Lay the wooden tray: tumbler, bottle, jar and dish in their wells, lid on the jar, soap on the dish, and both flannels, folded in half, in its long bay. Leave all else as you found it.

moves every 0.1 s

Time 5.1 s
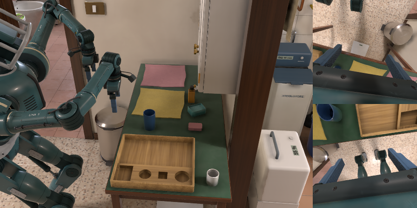C536 R449721558500600501498501400110e416688493 L413725621500600500501500600110e363656675

hold
B504502505
B515507517
B529514532
B541521546
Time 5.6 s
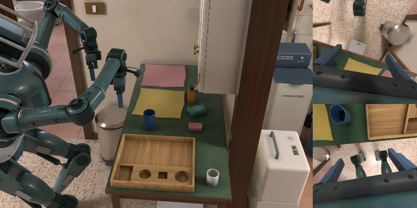C536 R457721569500600501504501400110e425688500 L417725629501600500494500600110e363656680

B548525554
B550526557
B547524553
B538520544
B526514530
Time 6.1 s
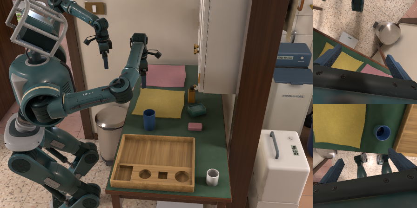C536 R476722607499600500523501403110e459688533 L426725658500600499476501597110e364656698

B511506513
hold
hold
hold
hold
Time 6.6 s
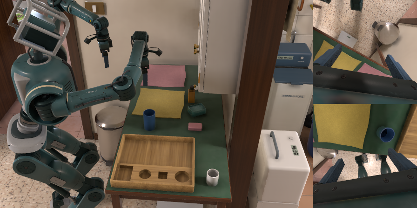C536 R476721608500600501524501403110e462688537 L426725660500600500475501597110e363656700

hold
hold
R502507494500501500476e501499492
R503515488e502499485
R505524480500502500500e503506476
R507531476500503500500
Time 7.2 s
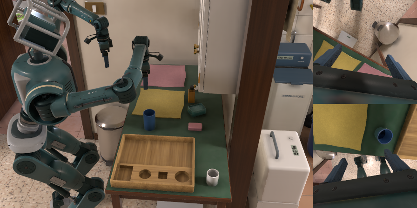C536 R478727604500600501522501403089e463689531 L426725660501600500475500597110e363656700

R508537471500503500500
R508539469500503500500
R508536470499503500500
R507531474499503500500
R505523481
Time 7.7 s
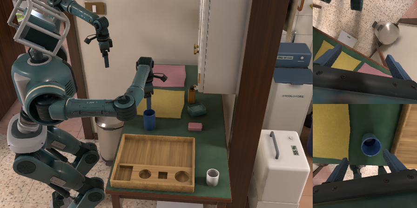C536 R482746589500600500517500401086e464699516 L426725660501600500475501597110e363656700

R503517487500501500500
R502508493
hold
hold
hold
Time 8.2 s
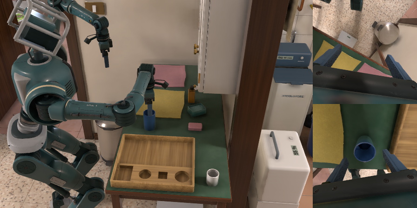C536 R483750585500600500516500401086e463701512 L426725660501600500475500597110e363656700

R501510501
R501520501
R501526500
R501526500
R501523500
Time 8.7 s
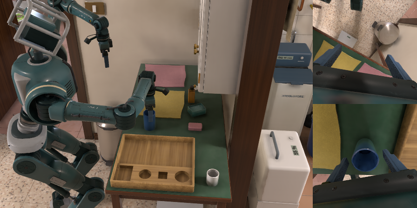C536 R484761585500600500516500401086e463705513 L426725660500600500475500597110e363656700

R500519500
R500511500
hold
hold
R500500500500500500460
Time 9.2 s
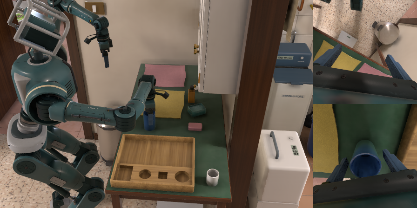C536 R484765586500600500516500401086e463708513 L426725660500600500475500597110e363656700

R500500500500500500460
R500500500500500500460
R500500500500500500460
R500500500500500500460
R500500500500500500490
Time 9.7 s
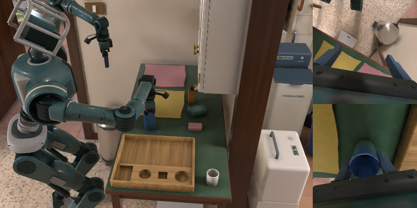C536 R484765585500600500516500401059e463708513 L426725660500600500475500597110e363656700

R500500500500500500490
R500500500500500500490
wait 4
R500490499
R501480496500501500500
R505473487500504500500
R509473475500506500500
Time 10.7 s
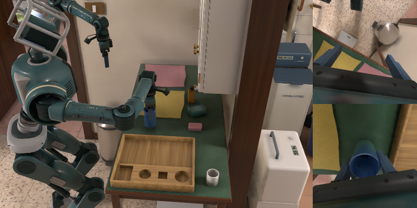C536 R485757582500600500512500401059e463705511 L426725660500600500475500597110e363656700

R514475462500508500500
R518478452500509500500
R520483446500509501500
R521487444500509500500
R520491444499508500500
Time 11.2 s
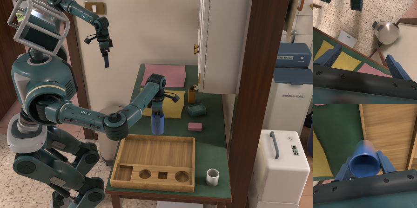C536 R496747555500600501496501400059e457701493 L426725660500600500475500597110e363656700

R520493444499508500500
R521496443500508500500
R521498443500508500500
R521501443500507500500e485498480
R521503443499507500500e489497485
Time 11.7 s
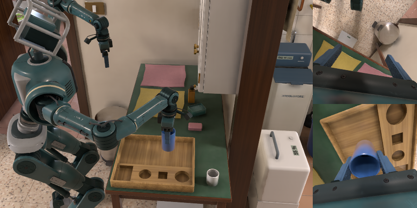C536 R508747525500600501482501402059e449700479 L426725660501600500475500597110e363656700

R521505443499509500500
R520508445500509499500
R518511450500509499500
R515512457500509500500
R511513471499507500500
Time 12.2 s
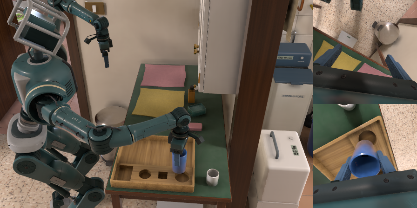C536 R517752499500600501466501406059e446701475 L426725660500600500475500597110e363656700

R507513483499504499500
R503508493
hold
R500500500
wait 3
R501500501
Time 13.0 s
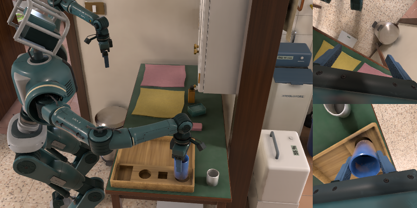C536 R519755496501600500464500407059e446702475 L426725660500600500475500597110e363656700

R502502501
R503504501501501501500
R503504500
R502504500
R501505500
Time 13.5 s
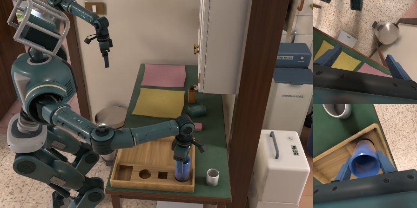C536 R520757496500600501464501407059e447703477 L426725660500600500475500597110e363656700

R501506500
R500505500
R500505500
R500505500
R500505500
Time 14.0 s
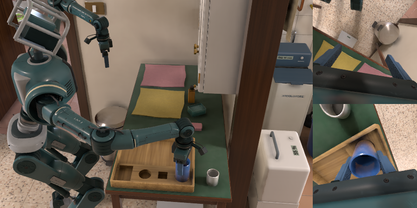C536 R520760496500600501463501407059e447704477 L426725660500600500475500597110e363656700

R500505500
R500505500
R500505500500500500514
R500503500500500499511
hold
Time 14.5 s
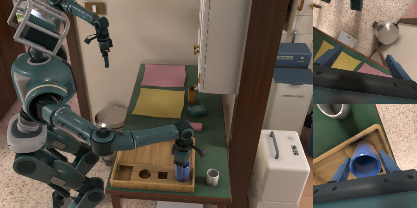C536 R520763496501600501464501407070e447705477 L426725660500600500475500597110e363656700

R500500500500500500500
hold
hold
R500489500
R500477500
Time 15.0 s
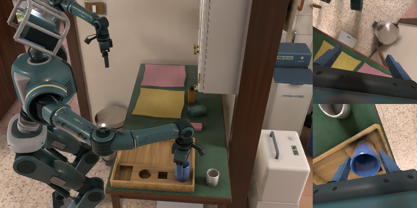C536 R520760496500600501464501407070e447705477 L426725660500600500475500597110e363656700

R500470500
R499470502
R499475513499499499500
R499482527499499497500
R499491544499498495500
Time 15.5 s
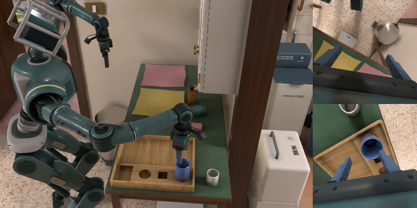C536 R520747504504600500464501407070e447700477 L426725660500600500475500597110e363656700

R499497556498498494492
R498501563498498493500e511497515 Le500500499
R498502564498498493500
R498501564498497493500
R498500565498497492500
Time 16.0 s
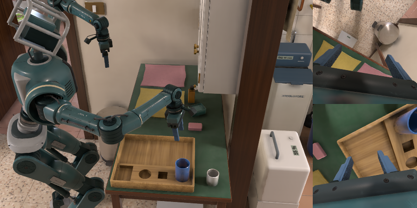C536 R518747537516599496469501405062e453699486 L426725660500600500475500597110e363656700

R497500565498498492500
R497500564498498493500
R498501564498497493500
R498501564497497492500
R498500564497498492500
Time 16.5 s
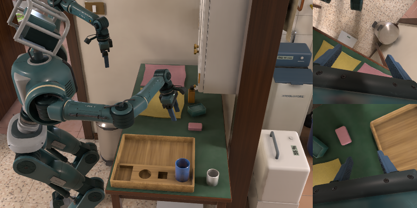C536 R516747572530595493473501404062e462699507 L426725660500600500475500597110e363656700

R498499564498498493500
R498500559498498493500
R498500553498498494500
R499499541498498495500
R499500528499499496500
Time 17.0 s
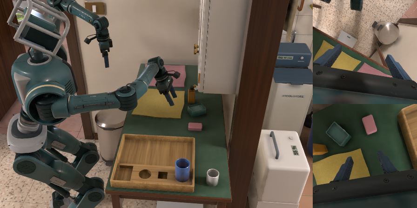C536 R515747599540591490476500403062e464698533 L426725660500600500475500597110e363656700

R499500514500499498500
hold
hold
hold
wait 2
R500500499
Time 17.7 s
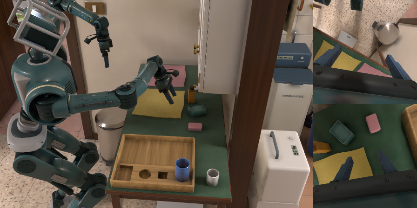C536 R514747601541591490477500403062e463698536 L426725660500600500475500597110e363656700

hold
hold
hold
B504500503
B515503513
B531506527
